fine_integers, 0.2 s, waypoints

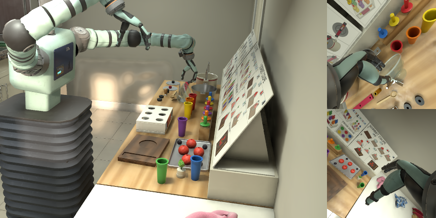R 480 -289 463, 0 0 -100, 100 0 0, 81, tips 13 -10 103, 18 89 104, 3 90 105. L 574 456 139, -44 -2 -90, -90 -4 44, 27, tips 13 -19 104, 18 -59 105, 3 -58 105. Base. Camera 793 -1414 697, -17 92 -36, 98 19 3
48021,-28926,46290,-22209,-22212,-6,8060,1258,-1035,10330,1784,8899,10428,338,8963,10528,57356,45595,13921,20038,-19187,-4492,2674,1275,-1942,10438,1757,-5906,10535,328,-5846,10523,0,0,0

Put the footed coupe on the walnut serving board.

48009,-28915,46298,-22211,-22216,-12,8060,1258,-1031,10331,1784,8896,10429,337,8960,10529,56723,45386,12745,20085,-19232,-4426,2681,1299,-1926,10486,1794,-5928,10535,332,-5825,10516,1,0,0
